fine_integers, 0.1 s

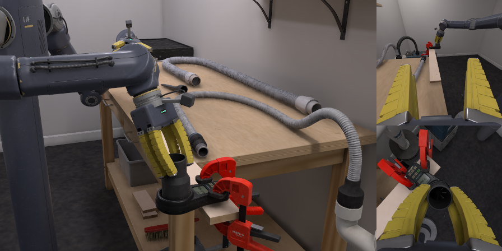R 654 -577 110, 38 -22 -90, -49 -87 0, 41. L 407 175 250, 28 -96 -7, -95 -29 11, 110. Camera 733 -1341 478, -6 94 -33, 100 7 0
65403,-57730,10952,28564,-7444,6629,4056,40662,17505,25009,15158,-10035,13000,11012

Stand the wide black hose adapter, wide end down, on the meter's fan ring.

65376,-57747,10927,28583,-7354,6738,7995,40662,17504,25013,15157,-10036,13001,11015
